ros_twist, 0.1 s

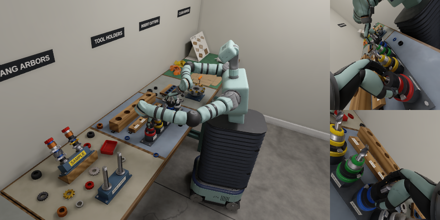R 473 79 128, -1 0 -100, 99 -10 -1, 42, tips 9 12 104, 21 67 105, 5 67 105. L 552 369 128, 0 -1 -100, 10 100 -1, 42, tips 17 -12 105, 20 -67 105, 5 -66 105. Base. Camera 254 1501 1002, 15 -82 -55, -97 -22 6

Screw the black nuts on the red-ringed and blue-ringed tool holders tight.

right_twist: {linear: {x: -0.003, y: 0.000, z: 0.004}, angular: {x: 0.02, y: -0.02, z: -1.00}}
right_gripper: {position: 0.027}
right_thumb: {thumb_x: 0.000, thumb_y: 0.000, thumb_z: 0.000}
right_index: {index_x: 0.000, index_y: 0.000, index_z: 0.000}
right_middle: {middle_x: 0.000, middle_y: 0.000, middle_z: 0.000}
left_twist: {linear: {x: -0.003, y: 0.007, z: 0.000}, angular: {x: -0.02, y: -0.01, z: -0.01}}
left_gripper: {position: 0.027}
left_thumb: {thumb_x: 0.000, thumb_y: 0.000, thumb_z: 0.000}
left_index: {index_x: 0.000, index_y: 0.000, index_z: 0.000}
left_middle: {middle_x: 0.000, middle_y: 0.000, middle_z: 0.000}
cmd_vel: {linear: {x: 0.000, y: 0.000}, angular: {z: 0.00}}
